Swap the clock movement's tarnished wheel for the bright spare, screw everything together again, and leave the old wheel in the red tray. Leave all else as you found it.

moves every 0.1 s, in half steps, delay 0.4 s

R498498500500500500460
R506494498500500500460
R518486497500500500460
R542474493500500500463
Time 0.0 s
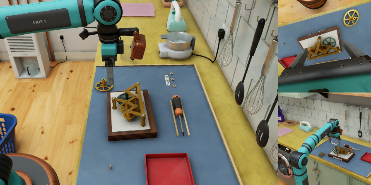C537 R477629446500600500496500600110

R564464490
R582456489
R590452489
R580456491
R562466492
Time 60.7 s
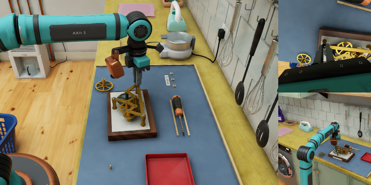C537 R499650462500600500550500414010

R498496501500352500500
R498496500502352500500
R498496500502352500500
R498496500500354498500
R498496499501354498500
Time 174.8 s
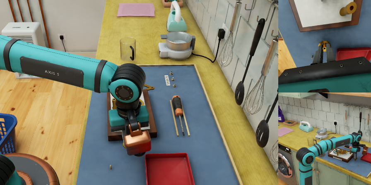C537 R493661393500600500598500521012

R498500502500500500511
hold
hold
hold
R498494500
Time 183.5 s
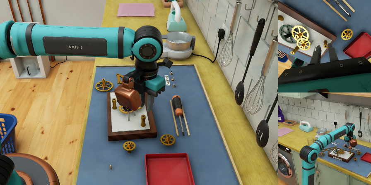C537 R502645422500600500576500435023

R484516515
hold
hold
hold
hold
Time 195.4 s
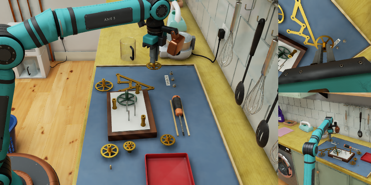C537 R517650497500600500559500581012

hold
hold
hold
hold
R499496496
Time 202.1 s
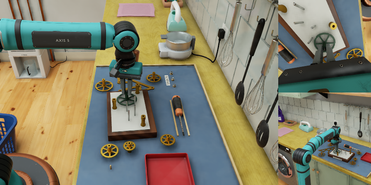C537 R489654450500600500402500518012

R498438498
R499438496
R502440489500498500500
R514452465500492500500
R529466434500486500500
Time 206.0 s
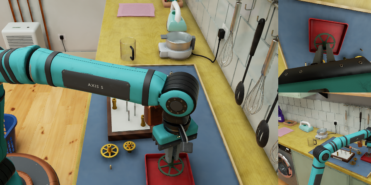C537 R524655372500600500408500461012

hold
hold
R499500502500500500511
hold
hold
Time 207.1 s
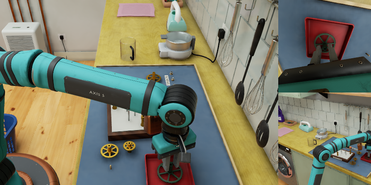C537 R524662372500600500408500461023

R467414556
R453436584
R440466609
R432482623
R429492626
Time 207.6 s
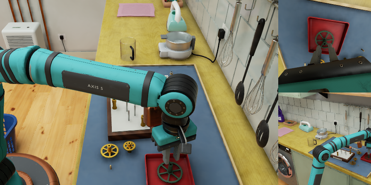C537 R523651374500600500408500460023

R428496628
R428498628
R430498629
R428498628502500501500
R428498628
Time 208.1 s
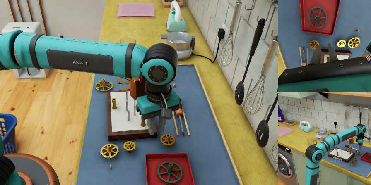C537 R511645396500600500408500461023

R428498628
R428496628
R428496628
R428496628
R428498628
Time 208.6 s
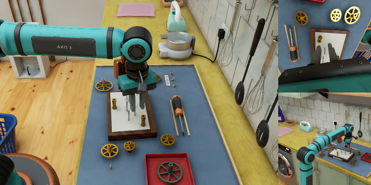C537 R497645422500600500408500461023

R428498628
R428498628
R429498626
R431500627
R432506623
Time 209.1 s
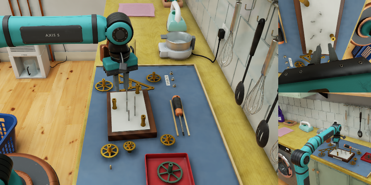C537 R482645449500600500408500461023

R439530607
R451554584
R469566552
R485562526
R494540508
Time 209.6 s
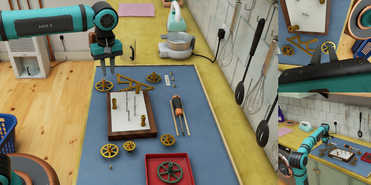C537 R468645475500600499408500461023

R497520501
hold
hold
hold
hold
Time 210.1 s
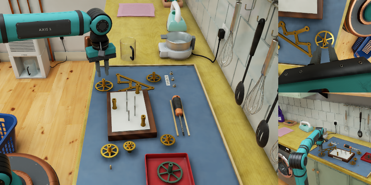C537 R463657484500600500408500461023

hold
R499498497
R500498496
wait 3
R497508497
R497520497
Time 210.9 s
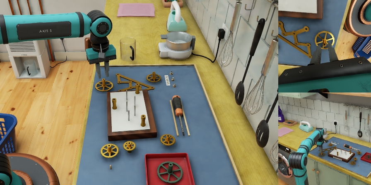C537 R463657483500600500408500461023

R497528497
R498528499
R498518499
R498508499
hold
R498498499500500500495
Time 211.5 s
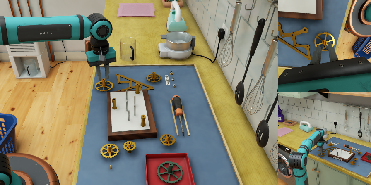C537 R463661483500600500408500461023

hold
R498498499500500500495
hold
R499498497500500500497
hold
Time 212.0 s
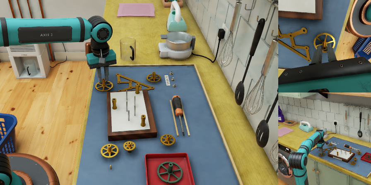C537 R463663483500600500408500461018

R498498499500500500497
hold
R498494499
R498478499500500500497
R499454497
R499420497
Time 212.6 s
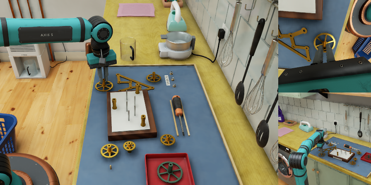C537 R463663483500600500408500461012

R501392494
R510382481
R527392463
R550424434
R568456412
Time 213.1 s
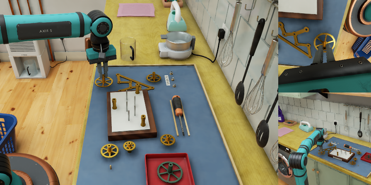C537 R463653483500600500408500461012

R580480395500498500500
R583492388
R583500390
R578504397
R560512419
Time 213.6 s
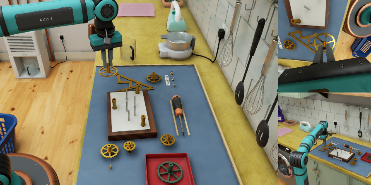C537 R474638470499600500408500460012

R539518445
R519516471
hold
hold
R498498499
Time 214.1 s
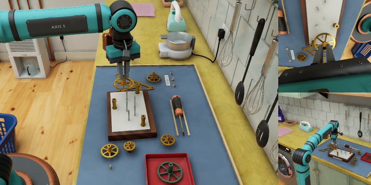C537 R488639451499600501408500460012

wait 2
R498502499
R497508501
R497510501
hold
R498502499
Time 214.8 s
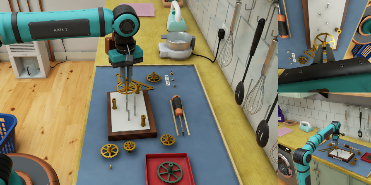C537 R489641450500600500408500460012

R498500499
R498502499
hold
hold
hold
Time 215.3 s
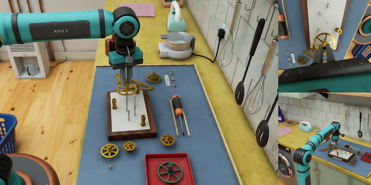C537 R489642450500600500408500460012

R498498499
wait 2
R498514499
R498532499
R498548499
R498552499
R498544499
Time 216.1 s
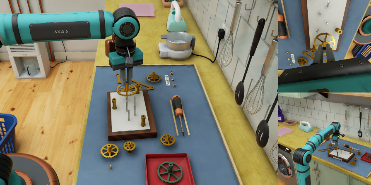C537 R489643450500600500408500460012

R498532499
R498518499
hold
hold
hold
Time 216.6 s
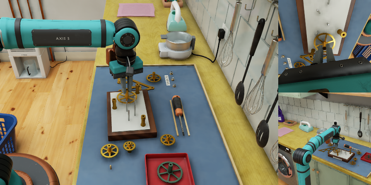C537 R489653450500600500408500460012

R498498499500498500512
hold
hold
hold
R498488499
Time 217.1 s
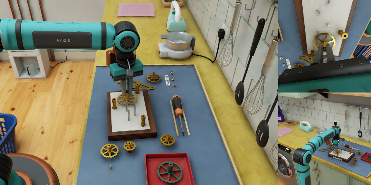C537 R489654450500600500409500460023

R498472499
R500456504501508498500
R505446513501522498500
R514452528500546500500
R525466545500574500500
R535482560500596500500
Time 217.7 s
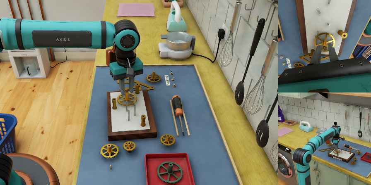C537 R489652450500600500409500459024

R538492568500610500500
R541494573500616500500
R541498573500618500500
R542498574500618500500
R542498573499618498500
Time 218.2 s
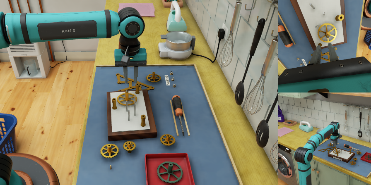C537 R494645458500600500400500501024

R542498573502620499500
R542496573501620499500
R541498573501620498500
R542498573500618500500
R541500573500618500500
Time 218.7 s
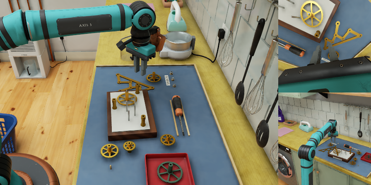C537 R504645474500600500440500580024

R541502572500614500500
R537520563500604498500
R529546551500584498500
R519562534500558500500
R509564518500532500500
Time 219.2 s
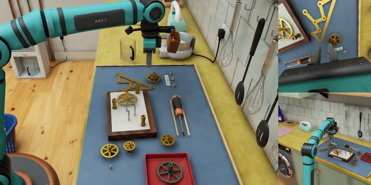C537 R513645490500600500520500598024

R502548506502514499500
hold
hold
R499498498500500500500
R499498498
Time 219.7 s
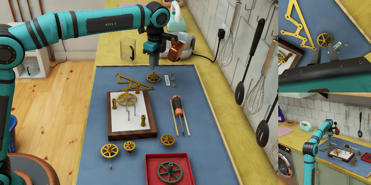C537 R517656497500600500558500581024

hold
R498500497
R498508497
R499518496
R499526496
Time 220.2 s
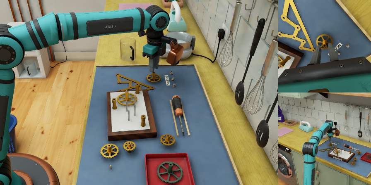C537 R517657497500600500559500581024

R499526498
R499518498
hold
hold
R498498497500500500495
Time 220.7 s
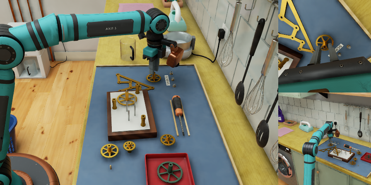C537 R517661497500600500559500581024

hold
R496498498500500500495
hold
R497496500500500500496
R499496498
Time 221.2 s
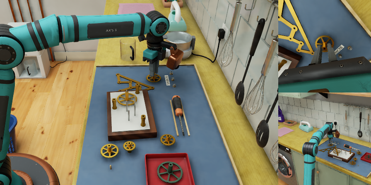C537 R517663497500600500559500581019

R499494498
R499478498
R499458498502500499497
R499424498502500499497
R496400495500500500497
R492386481500500500497
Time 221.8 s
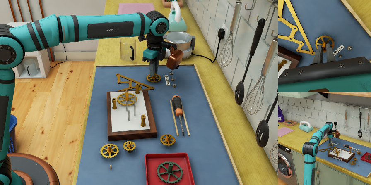C537 R517663497500600500559500581012

R486392463500500500497
R476418433500500500497
R465446407500500500497
R457472386500500500497
R453488376500500500497
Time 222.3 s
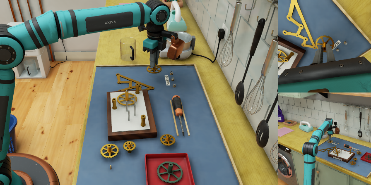C537 R517646496500600500559500581012

R452494372500500500497
R453498374500500500497
R453498374500500500497
R453498374500500500497
R454498378498500501497
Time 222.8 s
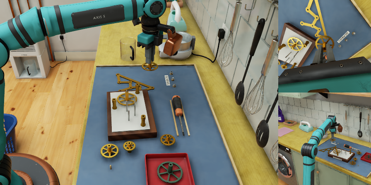C537 R510638476500600500559500581012

R458502387497500500497
R468510415497500500497
R478516442499500498497
R489514471500500500497
R495508489500500500497
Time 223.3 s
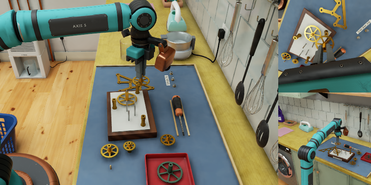C537 R501638451500600501559499581012

R496500498500500500497
R497498500500500500497
R497496500500500500497
R497498500500500500497
R497498500500500500497
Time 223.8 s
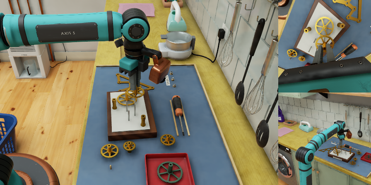C537 R497641441500600500559500581012

R497498500500500500497
R498498501500500500497
R498498501500500500497
R498498501500500500497
R497498500500500500497
R497496500500500500497
R497496500500500500497
R497496500500500500497
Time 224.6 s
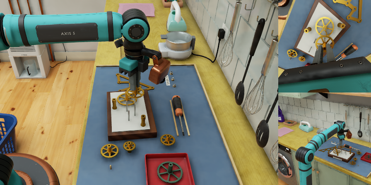C537 R497641441500600500559500581012

R497500500500500500497
R496506501500500500497
R496510501499500498497
R496508501499500498497
R497504500500500500497
R498500501500500500497
R498500501500500500497
R498500501500500500505
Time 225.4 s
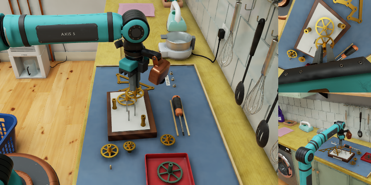C537 R497642441500600500559500581012

R497500500
hold
hold
hold
R497514500
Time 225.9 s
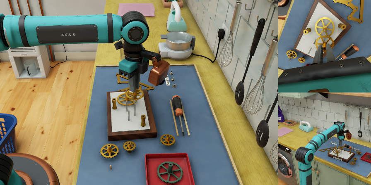C537 R497643441500600500559500581012

R497532500
R497548500
R497554500
R497544500
R497534500
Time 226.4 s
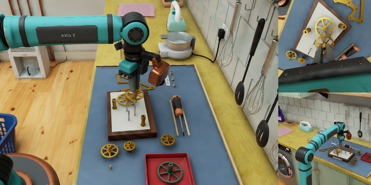C537 R497644441500600500559500581012

hold
R497506500
R497500500
hold
hold
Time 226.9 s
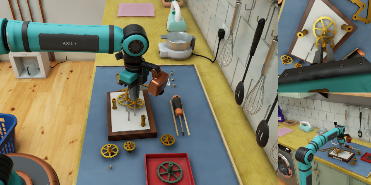C537 R497654441500600500559500581012

R497498500500500500511
hold
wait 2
R498488501
R497472500
R496456491500508500500
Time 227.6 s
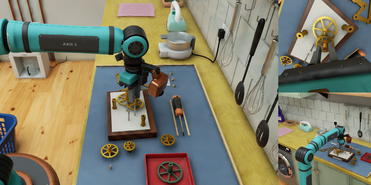C537 R497654441500600500559500581023

R490446475500522500500
R479452448500550500500
R467464416500580500500
R456482391500604500500
R451492377500616500500
R450496374500620500500
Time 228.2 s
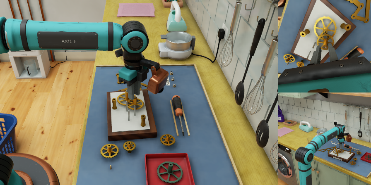C537 R496648440500600500564500577023

R449498373498620499500
R449500374498620500500
R450502373498620502500
R454518385498610502500
R463544403499592502500
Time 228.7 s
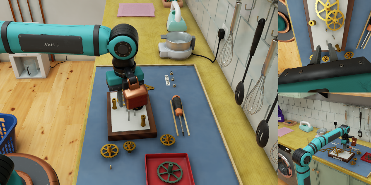C537 R488645417500600501599500514023

R472564434498564501500
R485568462498536501500
R490552485497516500500
R496528496
hold
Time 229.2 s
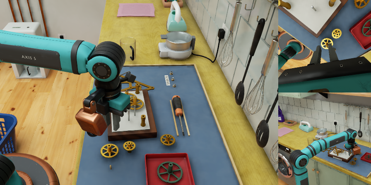C537 R479649394500600501580501440023

hold
hold
hold
R499510501
R499520501
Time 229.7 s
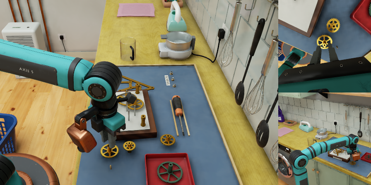C537 R477658391500600500573500432023

R499528501
R499528501
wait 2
R497500500
R497498500500500500495
hold
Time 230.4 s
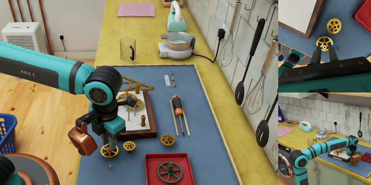C537 R478662391500600500573500432023

R499498501500500500495
hold
R499498501500500500496
hold
R497494500501500499497
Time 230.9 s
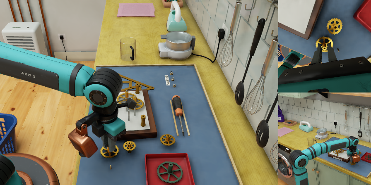C537 R477663391500600500573500432013

R497478500501500499497
R497454500500500500497
R499416501500500500505
R501388507
R506380527
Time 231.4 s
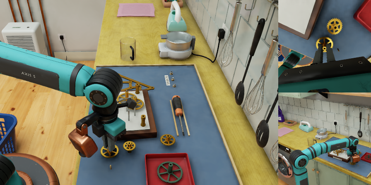C537 R478663391500600500573500432012

R512394554
R522428589
R531460616
R536482633
R538494640
